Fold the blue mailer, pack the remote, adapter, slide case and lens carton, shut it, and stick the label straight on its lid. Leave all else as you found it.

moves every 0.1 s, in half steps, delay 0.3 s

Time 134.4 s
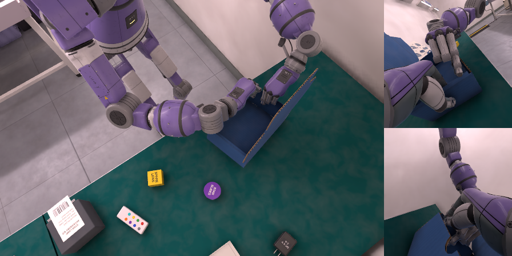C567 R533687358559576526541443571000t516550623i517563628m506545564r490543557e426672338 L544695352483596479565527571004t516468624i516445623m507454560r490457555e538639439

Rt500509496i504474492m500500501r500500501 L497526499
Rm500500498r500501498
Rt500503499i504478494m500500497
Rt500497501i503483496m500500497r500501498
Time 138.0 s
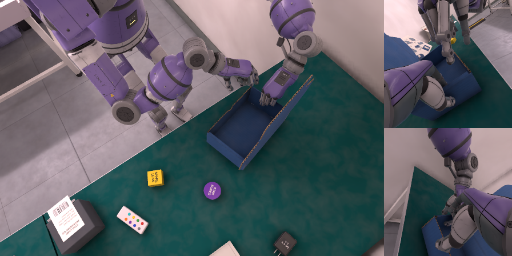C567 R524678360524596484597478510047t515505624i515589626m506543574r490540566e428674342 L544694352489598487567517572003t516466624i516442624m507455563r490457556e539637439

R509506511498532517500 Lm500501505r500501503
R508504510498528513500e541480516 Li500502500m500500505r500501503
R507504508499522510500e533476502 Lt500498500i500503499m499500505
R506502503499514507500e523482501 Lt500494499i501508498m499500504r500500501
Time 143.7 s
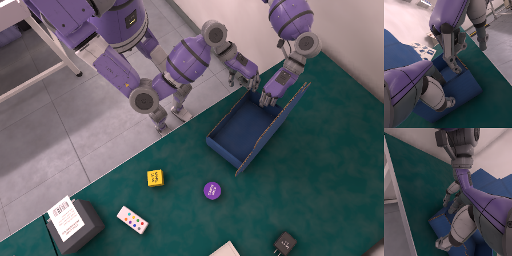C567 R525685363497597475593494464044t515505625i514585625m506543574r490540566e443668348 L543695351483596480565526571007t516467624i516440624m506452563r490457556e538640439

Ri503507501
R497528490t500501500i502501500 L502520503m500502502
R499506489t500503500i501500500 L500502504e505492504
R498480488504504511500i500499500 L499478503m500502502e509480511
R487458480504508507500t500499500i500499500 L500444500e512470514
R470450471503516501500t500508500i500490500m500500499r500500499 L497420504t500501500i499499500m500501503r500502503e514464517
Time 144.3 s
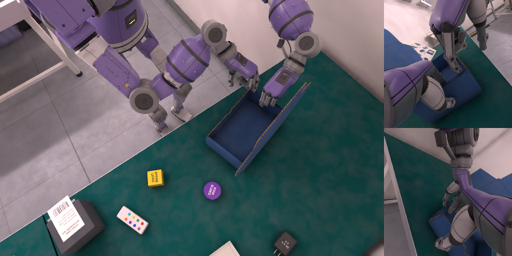C567 R524685363497597475593494464044t515506625i515586626m506543574r490540566e443668348 L543695351483596480565527571007t516467624i516439624m506453563r490457557e538640439

R447470442501528497500t501521498i502478497m500500497r500500497 L490424519t500502501i499497501m500499504r500502506e515466535
R429494418503538496500t500501500i500501500m500500501r500500501 L482440537t499503501m500501506r500502506e512472555
R419508408504542495500i499510500r500500501 L470468565m500500503r500501505e506482581
R416508407502544495500m500500502 L459488587i500499500m500500502r500500503e498488599
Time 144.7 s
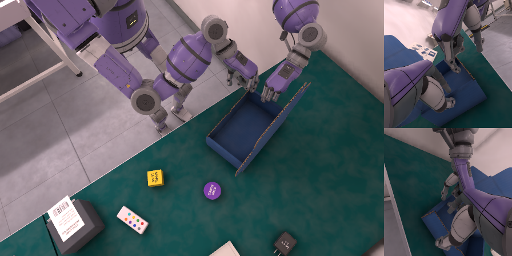C567 R521678359492597478591498458040t515508625i515583626m506543574r490540566e445666346 L543685352483597481565526571006t516468624i516439624m507455566r490458557e541634442

R417508409502544495500e434530496 L456500593t500501500m500500502r500500502e492490601
R418506410502542495500e444548536 L462500583e489488586
R414510408502544495500e448544543 L468504570r500500501
R414510406502546495500e451528523 L474504556m500501501
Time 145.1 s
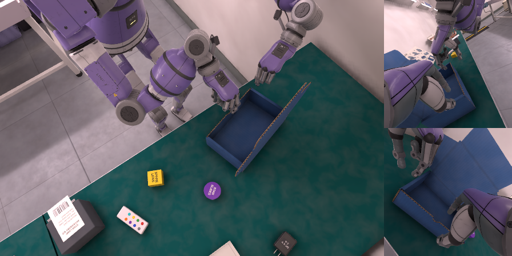C567 R504678339490598483574495433038t515511625i515583625m506543575r490540566e431670339 L537676365483597481565525572010t515470624i515436625m507455571r490460564e542629459

R416508407500544496500e453512501 L486502528
R419508408500542496500e453504490 L495502507m500501501
R419508408502542495500e455500484
R416508407502544495500e457498485
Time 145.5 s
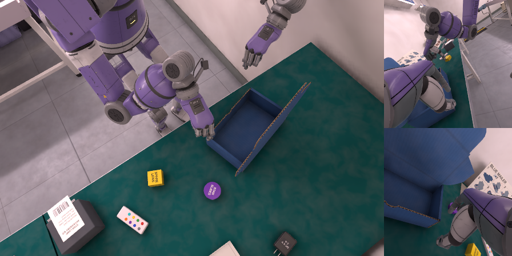C567 R489679322491599488551495414040t515509625i515584625m506543574r490540566e419678344 L530676380483597481565526572011t515471624i515435625m507456573r490460566e539626476

R417508409502544495500e464494485
R416508407502544495500
R416508407502544495500
R416506407502544495500
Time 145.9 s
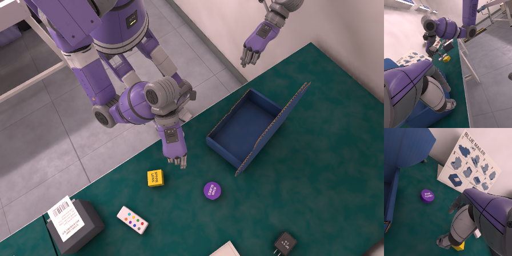C567 R468680299492599493517495402040t515509625i515584625m506543574r490540566e410678342 L529676382483597481565526571010t515471624i515435625m507457574r490460566e539626477

R414506406502544495500
R418508410500542496500
R428506419500538496500e488480470
R435504429501534497500
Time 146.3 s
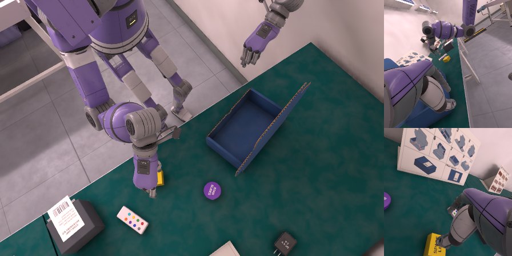C567 R450682279496600498483497401040t515509625i515584625m506543574r490540566e404676338 L529676382483597481565526571010t515471624i515435625m507457574r490460566e539626476

R447504442501526497500
R461504458501520497500
R480502477499512498500
R493500492
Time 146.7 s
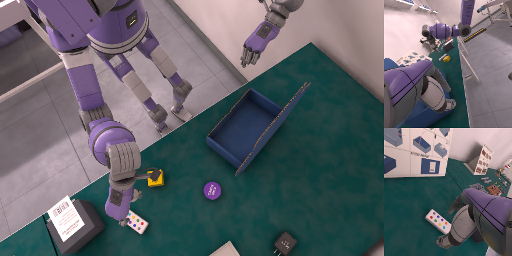C567 R434683261499600501456500410040t515509625i515584625m506543574r490540566e402672332 L529676382483597481565526571010t515471624i515435625m507457574r490460566e539626476

hold
hold
hold
hold
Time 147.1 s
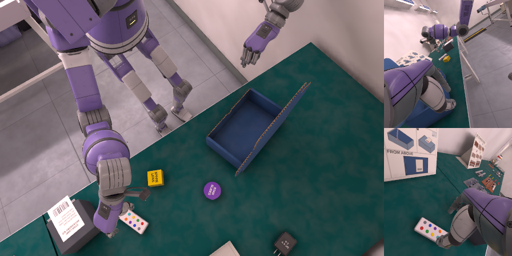C567 R429684255501600501447501415040t515509625i515584625m506543574r490540566e402670329 L529676382483597481565526571010t515471624i515435625m507457574r490460566e539626476

L498500501
L499498503
hold
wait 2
R500528500
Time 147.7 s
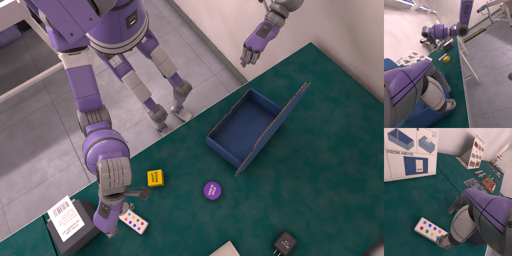C567 R429684255501600501447501415040t515509625i515584625m506543574r490540566e402670329 L529676382483597481565526571010t515471624i515435625m507457574r490460566e539626477

R500556500
R499570498
R499568498
R500558500
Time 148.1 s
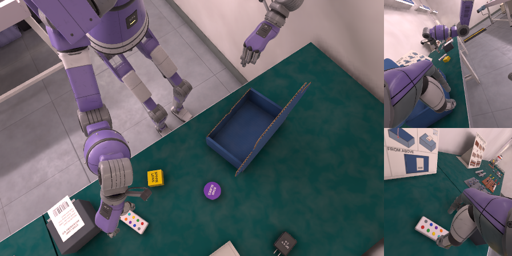C567 R429688255500600501447501415040t515509625i515584625m506543574r490540566e402671330 L529676382483597481565526571010t515471624i515435625m507457574r490460566e539626477

R500546500
R500522500
hold
R500500500
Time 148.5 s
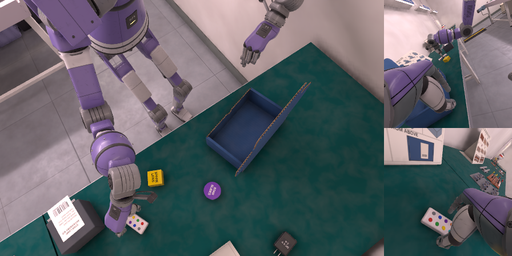C567 R429701255500600501447501415040t515509625i515584625m506543574r490540566e401675335 L529676382483597481565526571010t515471624i515435625m507457574r490460566e539626477

Rt500502499i500497500
Rt500504499i500495500
Rt500505500i500495500
Rt500505500i500495500
Ri500495500
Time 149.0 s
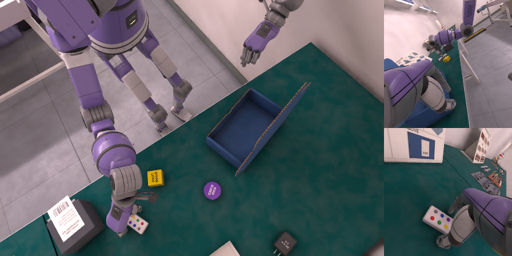C567 R429703255501600501447501415038t515511624i515583625m506543574r490540566e401675336 L529676382483597481565526571010t515471624i515435625m507457574r490460566e539626477

Rt500503500i500495500
Rt500503500i500495500
Rt500504500i500495500
Rt500504500i500495500
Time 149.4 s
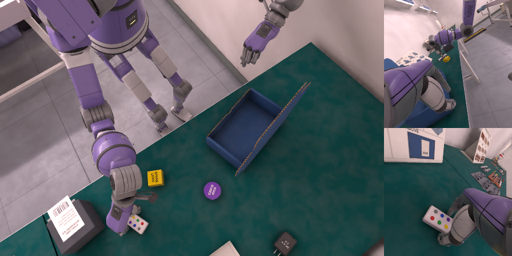C567 R429703255501600501447501415029t515516624i515576625m506543574r490540566e401675336 L529676382483597481565526571010t515471624i515435625m507457574r490460566e539626477

Rt500504500i500495500
Rt500502500i500497500
Rt500508499i501491498m500500498r500500498
Rt501515497i502485496m500500497r500500497
Rt501517496i502483495m500500497r500500497
Rt501518496i502483496m500500497r500500497
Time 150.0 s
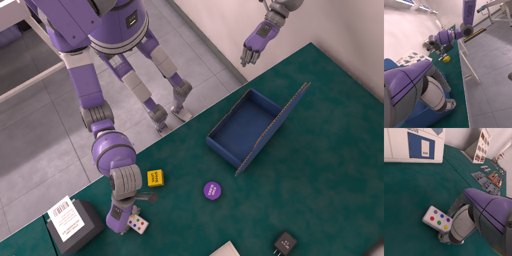C567 R429703255501600501447501415023t515519624i515572626m506543574r490540566e401675336 L529676382483597481565526571010t515471624i515435625m507457574r490460566e539626477

Rm500500497r500500497
Rm500500497r500500497
Rm500500497r500501497
hold
R500496500m500500497r500501497
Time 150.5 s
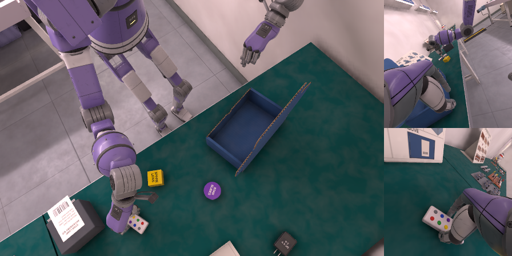C567 R429703255501600501447501415021t515521624i515570625m507543570r490540561e401675336 L529676382483597481565526571010t515471624i515435625m507457574r490460566e539626477

R500472500
R500444500500498500500m500500497r500501498
R507420505500496500500
R519414514500494500500e506480474
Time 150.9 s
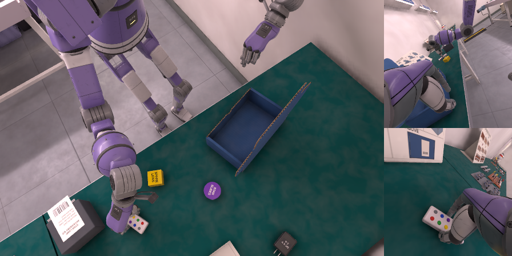C567 R429703255501600501447501415021t515521624i515570625m507544566r490541558e401675336 L529676382483597481565526571010t515471624i515435625m507457574r490460566e539626477

R546428538500482500500m500501499r500501500
R574450559501472502500
R592464575501464502500
R599470580500462500500 L500500500
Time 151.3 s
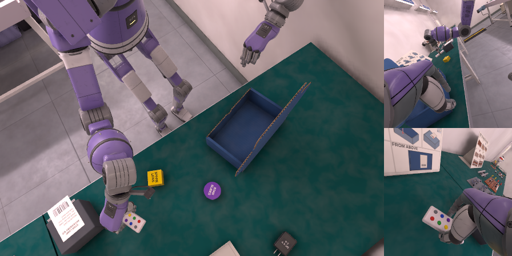C567 R431687256501600500449501414021t515521624i515570625m507544564r490542556e402672332 L529676382483597481565526571010t515471624i515435625m507457574r490460566e539626477

R599474580502462499500
R601476579503462501500e567510529
R603482578502462499500e578510541
R606488579502464499500e569506537
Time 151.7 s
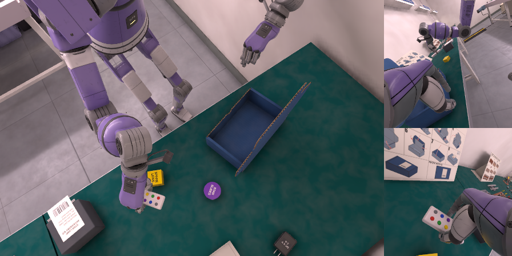C567 R449678272500600500472500404022t515521624i515570625m507545563r490543556e408674334 L529676382483597481565526571010t515471624i515435625m507457574r490460566e539626477

R607492578500464500500
R604494575500464500500
R606496576502464499500
R607498573502464499500
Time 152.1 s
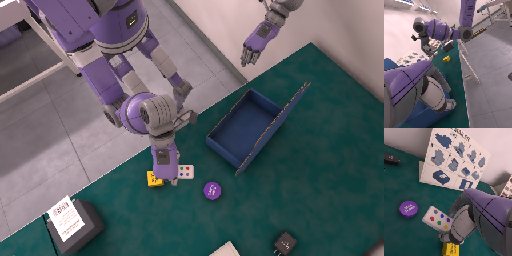C567 R469674287500600501497501400022t515521624i515570625m507545563r490543556e422675341 L529676382483597481565526571010t515471624i515435625m507457574r490460566e539626477

R608504570500462500500
R611512571500460500500e541486521
R609518568501462497500e532480500
R609520568501462497500e528472480
